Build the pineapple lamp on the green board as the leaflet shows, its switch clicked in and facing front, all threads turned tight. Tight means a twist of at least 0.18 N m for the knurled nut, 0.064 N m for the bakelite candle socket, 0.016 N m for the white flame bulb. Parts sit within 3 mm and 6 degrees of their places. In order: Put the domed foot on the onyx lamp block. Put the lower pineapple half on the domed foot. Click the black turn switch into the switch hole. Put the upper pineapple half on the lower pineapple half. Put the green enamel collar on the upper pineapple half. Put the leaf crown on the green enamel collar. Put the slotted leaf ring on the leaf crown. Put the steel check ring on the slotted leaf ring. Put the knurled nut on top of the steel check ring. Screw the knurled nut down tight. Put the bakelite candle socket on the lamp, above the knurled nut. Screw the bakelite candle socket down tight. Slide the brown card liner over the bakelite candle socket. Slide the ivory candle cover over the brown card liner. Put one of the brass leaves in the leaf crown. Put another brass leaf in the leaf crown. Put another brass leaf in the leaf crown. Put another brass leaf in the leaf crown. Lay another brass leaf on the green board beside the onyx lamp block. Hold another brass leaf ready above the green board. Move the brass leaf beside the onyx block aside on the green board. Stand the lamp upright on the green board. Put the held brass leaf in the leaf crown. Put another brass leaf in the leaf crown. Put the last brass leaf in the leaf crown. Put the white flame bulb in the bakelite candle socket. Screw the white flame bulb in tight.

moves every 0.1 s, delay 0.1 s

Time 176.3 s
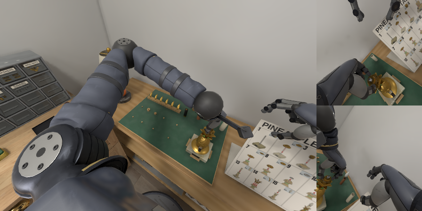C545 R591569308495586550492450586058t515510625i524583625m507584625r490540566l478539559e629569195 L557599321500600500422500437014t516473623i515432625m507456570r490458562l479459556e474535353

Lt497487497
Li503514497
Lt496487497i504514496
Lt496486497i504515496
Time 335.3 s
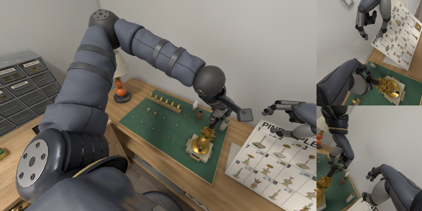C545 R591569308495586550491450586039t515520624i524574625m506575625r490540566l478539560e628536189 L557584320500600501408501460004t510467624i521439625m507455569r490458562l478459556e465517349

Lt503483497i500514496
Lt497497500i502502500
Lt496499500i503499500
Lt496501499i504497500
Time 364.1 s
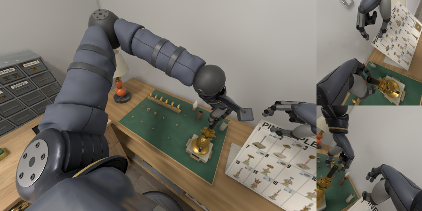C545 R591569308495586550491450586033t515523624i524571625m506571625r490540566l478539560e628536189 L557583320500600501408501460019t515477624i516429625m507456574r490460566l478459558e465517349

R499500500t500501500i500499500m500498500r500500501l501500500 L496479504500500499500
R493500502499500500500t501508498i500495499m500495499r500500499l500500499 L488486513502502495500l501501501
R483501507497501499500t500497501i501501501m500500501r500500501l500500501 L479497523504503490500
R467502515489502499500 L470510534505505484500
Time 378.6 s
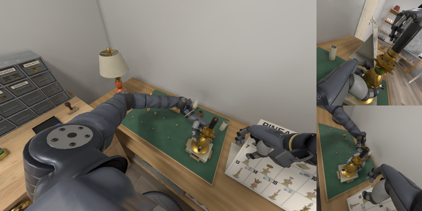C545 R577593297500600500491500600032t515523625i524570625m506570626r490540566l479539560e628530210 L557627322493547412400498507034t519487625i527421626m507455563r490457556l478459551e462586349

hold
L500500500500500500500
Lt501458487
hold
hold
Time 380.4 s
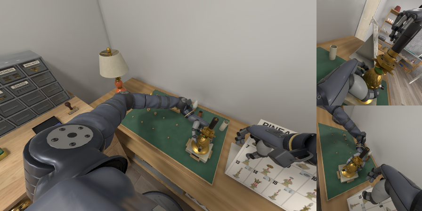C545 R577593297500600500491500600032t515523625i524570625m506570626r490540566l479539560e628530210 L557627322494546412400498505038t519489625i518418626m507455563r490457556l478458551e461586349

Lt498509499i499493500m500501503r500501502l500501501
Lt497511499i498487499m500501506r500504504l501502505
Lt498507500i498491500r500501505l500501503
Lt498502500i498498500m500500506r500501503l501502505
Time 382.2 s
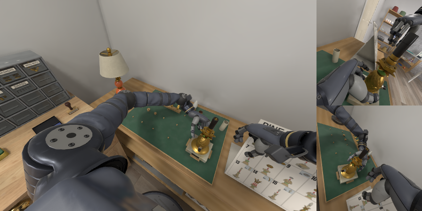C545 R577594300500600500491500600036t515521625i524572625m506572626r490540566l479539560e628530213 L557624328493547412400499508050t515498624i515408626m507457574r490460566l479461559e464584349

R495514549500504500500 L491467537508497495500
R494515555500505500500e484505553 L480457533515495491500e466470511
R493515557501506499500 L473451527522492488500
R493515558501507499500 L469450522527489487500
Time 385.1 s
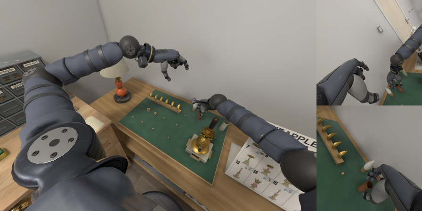C545 R569633373500600500515500599032t515523624i524571625m506570625r490540566l478539560e589570272 L523561368549586512416550479050t515498624i515408626m507457574r490460566l479461559e405551335

R500500500t500508500i500491500m500493501
Rt500512500i500488500m500489501
Rt500508500i500492500m500492500
Rt500504499i499498499m500498499l501501499
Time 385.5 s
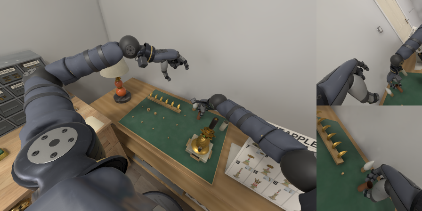C545 R569633373500600500515500599018t515530625i524562626m506563626r490540566l478539560e588570273 L523560368549586512416550479050t515498624i515408626m507457574r490460566l479461559e405551335

Rt501509497i499498498m500498497r500501498l501501498
Rt501513496i499496498m500496497r500500497l501500497
Rr500500497l501500497
Ri499493498m500494498r500500497
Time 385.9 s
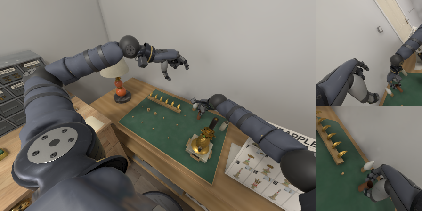C545 R569633373500600500515500599017t515532624i524563625m506564625r490540563l479539557e588570273 L523560368549586512416550479050t515498624i515408626m507457574r490460566l479461559e405551335

Rr500500497l500500498
Rr500500497l500500498
R500496500r500500497l500500498
R500490500
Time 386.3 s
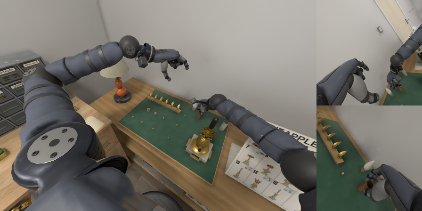C545 R569633373500600500515500599016t515531624i524562625m506564625r490540560l479539554e588570273 L523560368549586512416550479050t515498624i515408626m507457574r490460566l479461559e405551335

R500481500r500501498l500501498
R500472499
R500461499
R500450498r500501498l500501499
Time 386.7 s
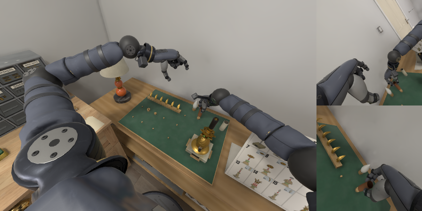C545 R569623373500600500515500599016t515531624i524562625m506564625r490541558l479540552e590566272 L523560368549586512416550479050t515498624i515408626m507457574r490460566l479461559e405551335

R499443493e512469496
R497442486e515466493
R495444478r499502499l500501499e518469488
R493448470e521472483
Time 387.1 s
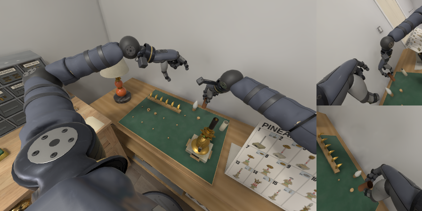C545 R568599368501600500515500599016t515531624i524562625m506564625r490542556l478541551e596554270 L523561368549586512416550479050t515498624i515408626m507457574r490460566l479461559e405551335

R491453463e522474480
R489459457e521477479
R488462453499500501500e521478476
R488464452e518478477
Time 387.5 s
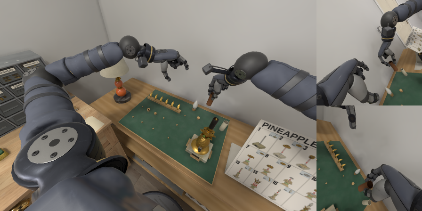C545 R564579352501600501515499599016t515531624i524562625m506564625r490543556l478542551e605543262 L523561368549586512416550479050t515498624i515408626m507457574r490460566l479461559e405551335

R488465452
R489467454
R490473458
R491480463
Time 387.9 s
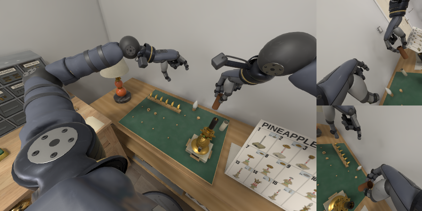C545 R559565332500600501515499599016t515531624i524562625m506564625r490543556l478542551e612534253 L523561368549586512416550479050t515498624i515408626m507457574r490460566l479461559e405551335

R493492472
R495505482
R497513491
R499513497
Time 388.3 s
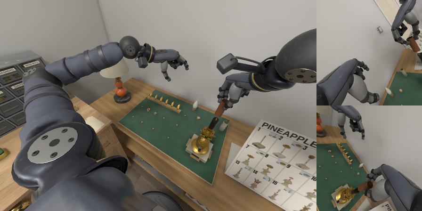C545 R556563321500600500515500599016t515531624i524562625m506564625r490543556l478542551e615531247 L523561368549586512416550479050t515498624i515408626m507457574r490460566l479461559e405551335

R500509500
Re501499498
hold
hold
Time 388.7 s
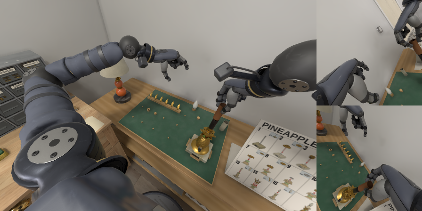C545 R556566321500600500515500599016t515531624i524562625m506564625r490543556l478542551e616533247 L523561368549586512416550479050t515498624i515408626m507457574r490460566l479461559e405551335

hold
R500500500
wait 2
R500501499
R500502499500500499500
R501503500500498499500
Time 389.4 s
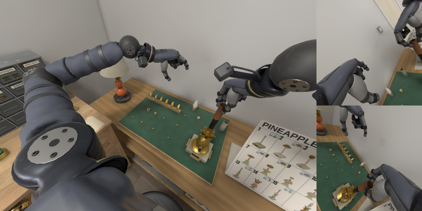C545 R556566320500600500515500599016t515531624i524562625m506564625r490543556l478542551e616532247 L523560368549586512416550479050t515498624i515408626m507457574r490460566l479461559e405551335

R500503500500494500500
R500503500500490500500
R501502500500487500500
R501501500500487500500
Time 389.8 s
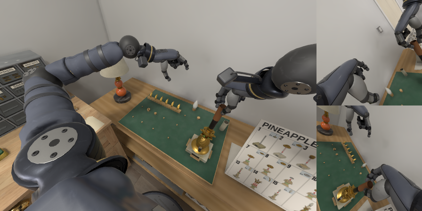C545 R556568321501600500504500600016t515531624i524562625m506564625r490543556l478542551e617534246 L523560368549586512416550479050t515498624i515408626m507457574r490460566l479461559e405551335

R500501499500490500500
R500501499500497500500
R500502500500507500500
R499502500500514500500
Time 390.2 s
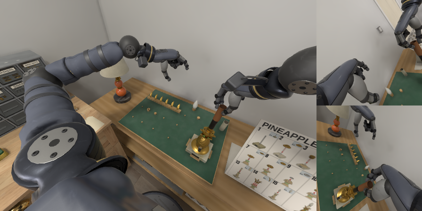C545 R556568320501600500495500600016t515531624i524562625m506564625r490543556l478542551e618537245 L523560368549586512416550479050t515498624i515408626m507457574r490460566l479461559e405551335

R499501500500516500500
R500501500500513500500
R500502500
R500504500t502512497m500495499
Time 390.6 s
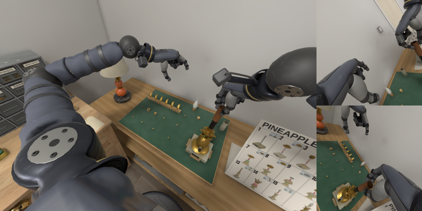C545 R556569320501600500515500599016t515531624i524562625m506564625r490543556l478542551e616534247 L523560368549586512416550479050t515498624i515408626m507457574r490460566l479461559e405551335

R501505500
R500504499
R500502499
Rt501508498i499496500m500496499
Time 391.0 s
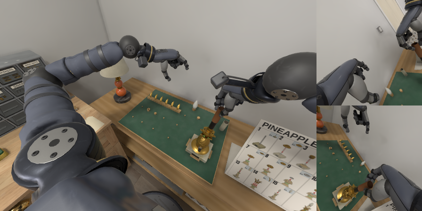C545 R556570320501600500515500599016t515532624i524562625m506564625r490543556l478542551e616535247 L523560368549586512416550479050t515498624i515408626m507457574r490460566l479461559e405551335

R500500500
Ri499496499
R500502500
R500507500
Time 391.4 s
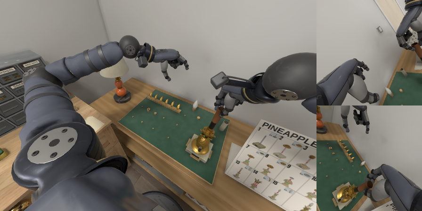C545 R556571320501600500515500599017t515531624i524563626m506564626r490543556l478542551e616535247 L523560368549586512416550479050t515498624i515408626m507457574r490460566l479461559e405551335

R500514499
R500522499e501507500
R500525500
R500524500
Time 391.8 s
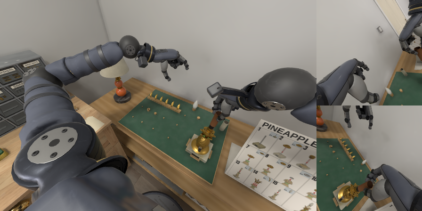C545 R556578320501600500515500599017t515531624i524563626m506564626r490543556l478542551e617538247 L523560368549586512416550479050t515498624i515408626m507457574r490460566l479461559e405551335

R500518499
R500511500
R500506500
hold
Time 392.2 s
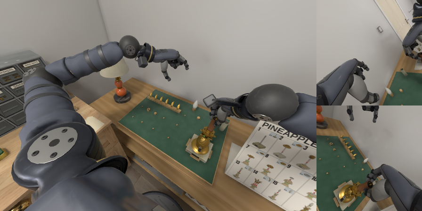C545 R556585320501600500515500599017t515531624i524563625m506564626r490543556l478542551e617542247 L523560368549586512416550479050t515498624i515408626m507457574r490460566l479461559e405551335

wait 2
Rt500504499i500498499m500498499
Rt500501500i500499500m500499500
Rt500498500i500502500m500502500
Rt500497500i500503500m500503500
Rt500496500i500504500m500504500
Rt500493500i500507500m500507500r500499502l500499501
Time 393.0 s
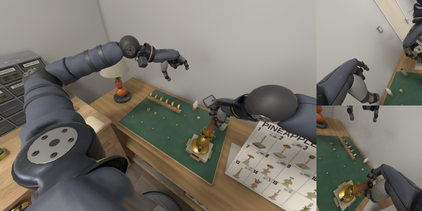C545 R556585320501600500515500599022t515529624i524565625m506567626r490543556l478542551e617542247 L523560368549586512416550479050t515498624i515408626m507457574r490460566l479461559e405551335

Rt500491500i500509500m500508500r501497503l501497503
Rr500499505l500499504
Rr500499504l500500505
Rm500500499r500501505l501499505
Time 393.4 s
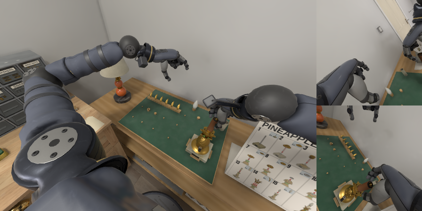C545 R556585320501600500515500599040t515520624i524574625m506575626r490541560l478540554e617542247 L523560368549586512416550479050t515498624i515408626m507457574r490460566l479461559e405551335

Rr500499505
Rr500499503l501499503
Rr500500502
Rr500500501
R500496500
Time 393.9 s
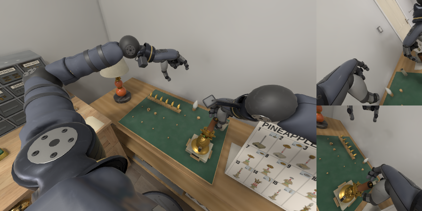C545 R556585320501600500515500599040t515519624i524575625m506575625r490540565l479539559e617542247 L523560368549586512416550479050t515498624i515408626m507457574r490460566l479461559e405551335

R500489500
R502481502500501500500
R506474505500502500500
R518477512500507500500
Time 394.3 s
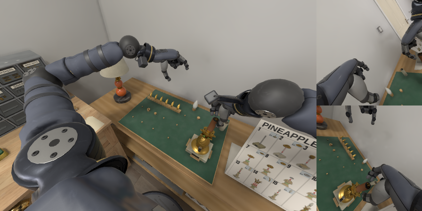C545 R557581321501600500516500599040t515519624i524575625m506575625r490540566l479539560e617540247 L523560368549586512416550479050t515498624i515408626m507457574r490460566l479461559e405551335

R534487523500515500500
R544503531500523500500e496499506
R547518533500529500500e493502511
R545530531500533500500
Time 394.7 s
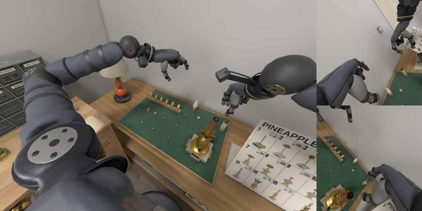C545 R569575330500600499536501593040t515519624i524575625m506575625r490540566l479539560e616537248 L523560368549586512416550479050t515498624i515408626m507457574r490460566l479461559e405551335

R540540528501535500500
R536547525501535499500
R533551523501534499500
R529552521501532499500e477526526
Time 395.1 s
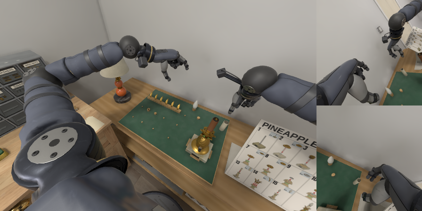C545 R587591342499600499577501564040t515519624i524575625m506575625r490540566l479539560e611544257 L523561368549586512416550479050t515498624i515408626m507457574r490460566l479461559e405551335

R526553518501529499500e475527524
R520548514501522499500e477526520
R513542509501512499500e484523511
R506532504500505499500
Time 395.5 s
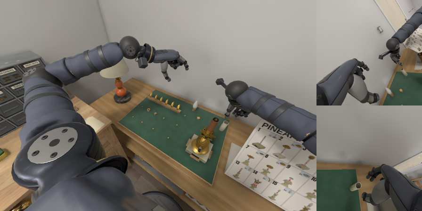C545 R599613350499600500596501528040t515519624i524575625m506575625r490540566l479539560e601556267 L523561368549587512416550479050t515498624i515408626m507457574r490460566l479461559e405551335

R502521501
R500512500
R500504500
hold
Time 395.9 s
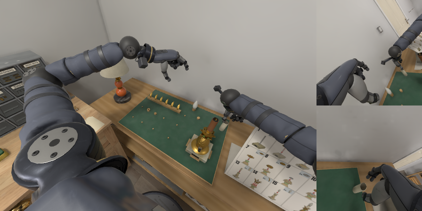C545 R600623351500600499597500523040t515519624i524575625m506575625r490540566l479539560e597561268 L523561368549586512416550479050t515498624i515408626m507457574r490460566l479461559e405551335

hold
hold
hold
R500505501t500503500i500499500
R500510501t501507499i499496500m500497500r500500499l500500499
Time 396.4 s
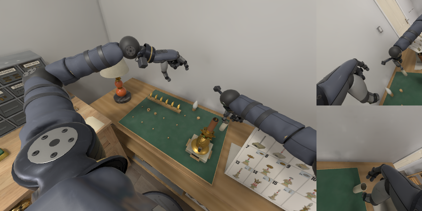C545 R600624351500600500597500524040t515519624i524575625m506575625r490540566l479539560e598562268 L523561368549586512416550479050t515498624i515408626m507457574r490460566l479461559e405551335

R499516501t500502500i500499500m500499500r500500501l501500500
R500518501t500506499i500496499m500497499r500500499l500500499
R500515501t500498500i500499500m500499500r500500501l500500501
R500509500
